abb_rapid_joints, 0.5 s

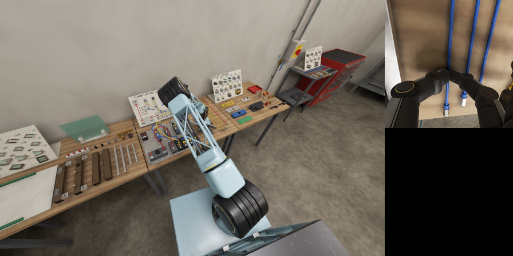R joints -16 66 -37 96 53 32 31, 748 -163 883, 4 -15 -99, 18 -97 15, 0, tips 0 -9 173, 30 110 168, 0 7 177, -30 111 168. Torso joints 686. Base. Head -17 49. Camera 15 181 1835, 63 -20 -75, -30 -96 0
MoveAbsJ [-16.3,66.5,-37.4,95.5,53.0,32.2,31.4], vmax, fine, tool0;
g_MoveTo 0.0;
Set_thumb [0.0,-9.1,173.2];
Set_index [30.3,109.9,168.5];
Set_middle [0.0,7.5,177.0];
Set_ring [-30.3,111.5,167.8];
Set_torso [686.3];
Set_base [0.0,0.0,0.0];
Set_head [-17.2,48.7];

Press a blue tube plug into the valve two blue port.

MoveAbsJ [-12.1,60.7,-31.7,108.3,57.7,22.4,19.9], vmax, fine, tool0;
Set_thumb [0.0,10.9,163.1];
Set_index [30.3,97.0,175.4];
Set_middle [0.0,-27.5,155.9];
Set_ring [-30.3,108.2,169.8];
Set_head [-17.1,48.7];
